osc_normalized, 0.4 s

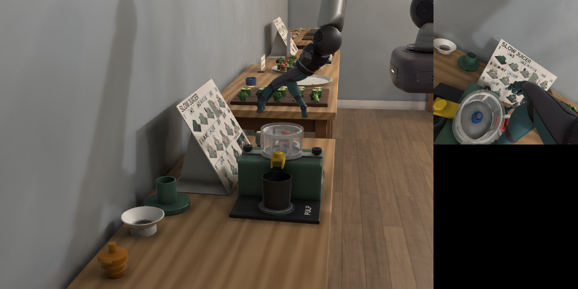R 445 16 235, 3 4 -100, 98 -21 2, 96, tips 15 -20 119, 21 113 120, 4 114 121, -12 114 117, -28 111 97. Base. Camera 275 1449 603, 23 -92 -30, -97 -24 -3

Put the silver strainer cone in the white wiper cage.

[0.084, -0.596, -0.090, -0.014, 0.018, -0.058, -1.00, 0.000, 0.000, 0.000, 0.000, 0.000, 0.000, 0.000, 0.000, 0.000, 0.000, 0.000, 0.000, 0.000, 0.000, 0.000, 0.000, 0.000, 0.000]
